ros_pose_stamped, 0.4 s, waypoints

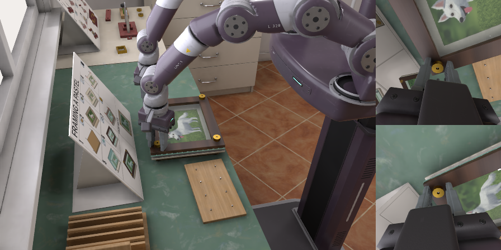R 516 -240 69, 1 0 -100, -95 31 -1, 32. L 527 -8 68, 1 -1 -100, -81 59 -1, 31. Base. Camera 620 822 792, -17 -77 -62, -98 21 1
right_pose: {position: {x: 0.5158, y: -0.2398, z: 0.0694}, orientation: {x: -0.586, y: 0.810, z: -0.003, w: 0.002}}
right_gripper: {position: 0.0315}
left_pose: {position: {x: 0.5267, y: -0.0079, z: 0.0678}, orientation: {x: -0.455, y: 0.890, z: -0.006, w: 0.001}}
left_gripper: {position: 0.0309}
base: {forward: 0.0000, left: 0.0000, turn_left: 0.000}

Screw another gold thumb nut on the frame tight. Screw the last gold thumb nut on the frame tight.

right_pose: {position: {x: 0.5157, y: -0.2403, z: 0.0692}, orientation: {x: -0.884, y: 0.468, z: -0.005, w: 0.001}}
left_pose: {position: {x: 0.5268, y: -0.0078, z: 0.0679}, orientation: {x: -0.796, y: 0.605, z: -0.004, w: 0.001}}
